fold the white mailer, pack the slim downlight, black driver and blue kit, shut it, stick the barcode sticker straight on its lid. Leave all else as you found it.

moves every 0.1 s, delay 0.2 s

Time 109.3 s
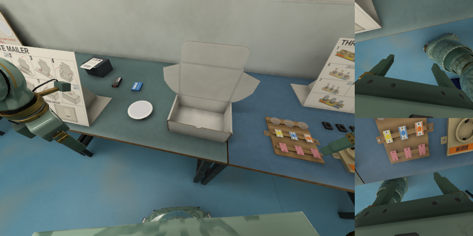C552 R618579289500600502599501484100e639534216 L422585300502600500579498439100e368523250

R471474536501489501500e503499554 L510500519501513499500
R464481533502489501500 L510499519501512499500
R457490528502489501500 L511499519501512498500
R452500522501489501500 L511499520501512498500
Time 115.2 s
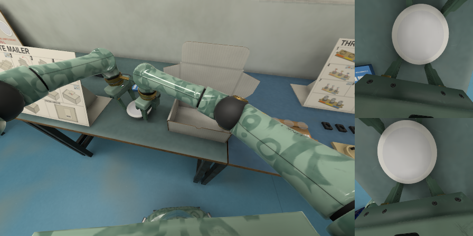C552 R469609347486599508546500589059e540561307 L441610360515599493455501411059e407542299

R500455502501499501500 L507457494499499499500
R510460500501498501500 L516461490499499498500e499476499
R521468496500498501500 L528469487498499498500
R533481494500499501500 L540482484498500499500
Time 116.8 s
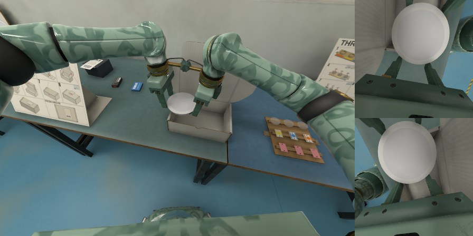C552 R523586334484599505532500595059e594555306 L494588344515599496469501405059e426523305

R537500492501500501500 L545500481499500498500
R531499494501499500500 L538500483498500498500
R523499496501499500500 L530500485498500498500
R511499499 L518500489
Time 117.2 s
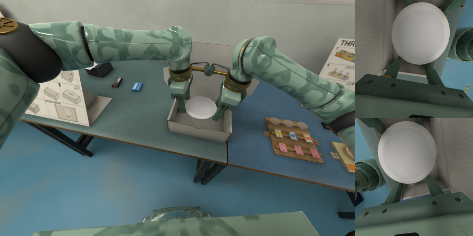C552 R540587330483598505528500596059e609556297 L511588339515599497472501404059e439522307

hold
hold
hold
hold
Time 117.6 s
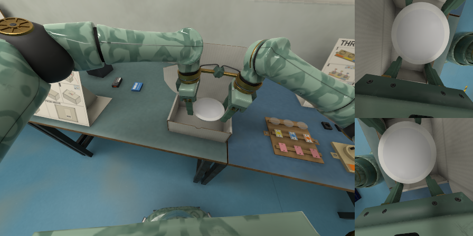C552 R546587329484599505526500597059e615555293 L516588337515599497474501403059e444523307

R499503510 L506503502
R499508518 L507508509499502498500
R499517516 L507517508
R498523509 L507523502
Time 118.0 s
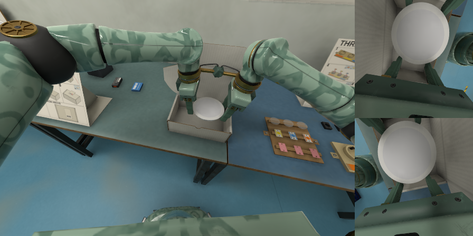C552 R546588331484599505526500597059e615556293 L516589340516599497474501403059e445523307

R498526504501502501500e495522494 L506527497
R497527502 L506528495
R497528502 L506528495
R497527502 L505527495
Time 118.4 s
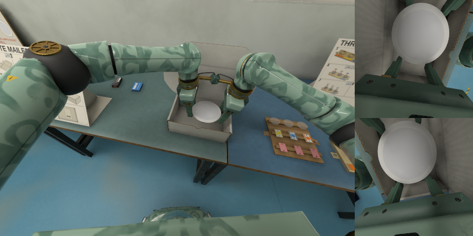C552 R546598334484599504526500597059e613562292 L516600342516599497474501403059e448530308

R497523501 L505523494e504513500
R497517501 L505518494
R497511502 L505512495
R497506502501502501529 L505508495499502498529
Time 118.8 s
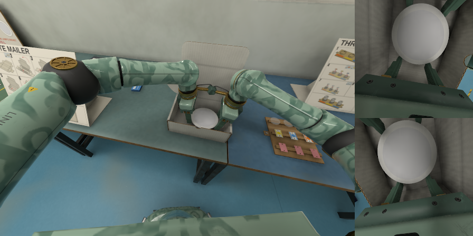C552 R546609334484599505527500596059e612570288 L517611342516599497474501404059e449537308

R497502502
hold
L501500499500501500500
R499499499500500500500
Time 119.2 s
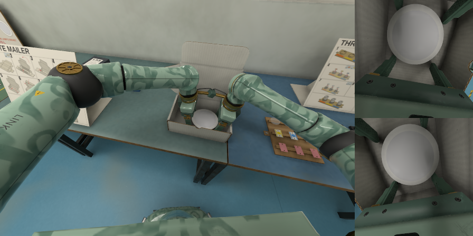C552 R546612335483598505528499596088e611572287 L518614341517598496473501404088e450540308

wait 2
R500500500
hold
R500497500 L499496499
R500486499 L499482499
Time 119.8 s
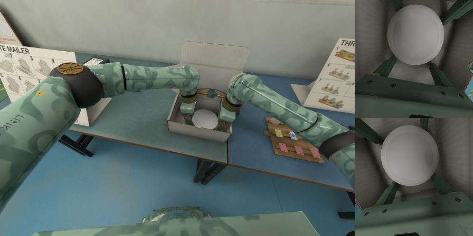C552 R545612335483598505528500596088e611572288 L518614341517598496472501404088e450540307

R500473499 L500467499
R500467500 L500456499
R500467500 L498452499
R500467500 L495450498e494467498
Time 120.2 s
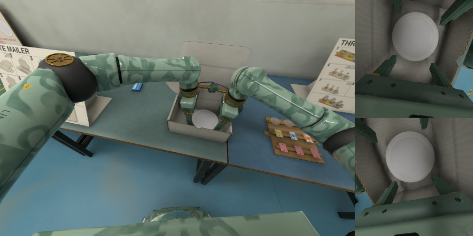C552 R545604335483598506528499596088e612568289 L518604341517598496472501404088e449535308

R500467500500500500508 L490454495500500501487
R502468499499500499500 L476468489500498502500
R505469498499500498507 L462483483499495503483
R511472495499500497500e506480502 L453494481499493503500
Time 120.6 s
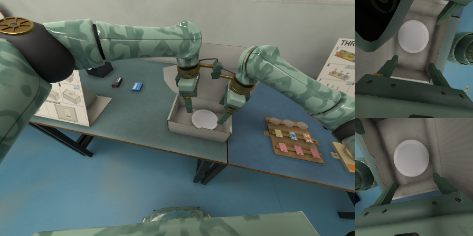C552 R546591335484598506528499596096e613560293 L515584340517599497473501404075e445522307

R519479490499500497507 L452500480500493504487
R525489487499500497500 L452503480500494504500
R529497486498500496500 L452503480499494504500
R530501485498499496500 L451504479499493504500e460491483
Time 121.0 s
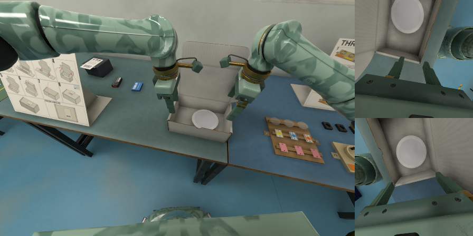C552 R552580332487599504528499596110e616551293 L496582331512599499482501402050e427515304

R530502485499499497500 L451503480500493504500e461490480
R531502485499500497500 L451503479500493504500
R530502485498500496500 L452503479499493504500
R529502485498500496500 L452503480499494504500
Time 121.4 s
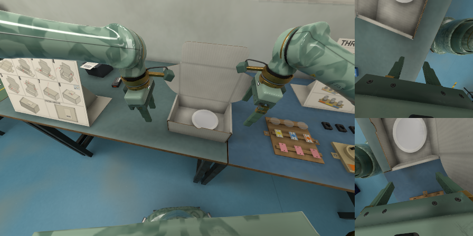C552 R565581326492600503527499596110e624548285 L475583323508600500492501400050e409512296

R530503485499500497500 L452503481499494504500
R530503485499500497500 L458503482500493504500
R528502486499500497500 L465502485500494504500
R518501491499500498500 L479501491499496503500
